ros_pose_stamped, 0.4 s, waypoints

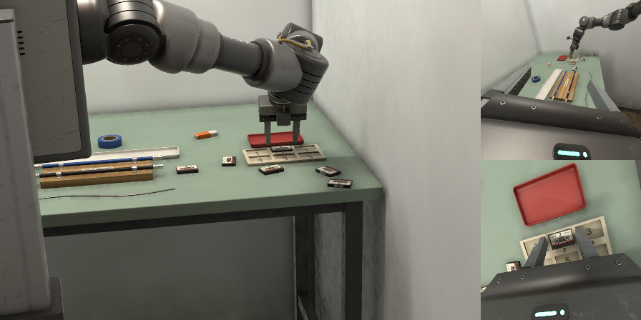R 548 -661 38, 40 -9 -91, -21 -98 0, 55. L 502 51 227, 18 -98 -7, -93 -15 -34, 110. Camera -1234 -122 631, 92 -22 -33, -25 -97 -4
right_pose: {position: {x: 0.5477, y: -0.6610, z: 0.0376}, orientation: {x: 0.972, y: -0.103, z: 0.209, w: 0.022}}
right_gripper: {position: 0.0547}
left_pose: {position: {x: 0.5020, y: 0.0514, z: 0.2267}, orientation: {x: 0.473, y: -0.558, z: 0.591, w: 0.339}}
left_gripper: {position: 0.1100}

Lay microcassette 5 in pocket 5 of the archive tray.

right_pose: {position: {x: 0.4639, y: -0.6829, z: 0.0575}, orientation: {x: 0.920, y: -0.330, z: 0.202, w: 0.072}}
right_gripper: {position: 0.0631}
left_pose: {position: {x: 0.5018, y: 0.0516, z: 0.2268}, orientation: {x: 0.473, y: -0.558, z: 0.592, w: 0.339}}
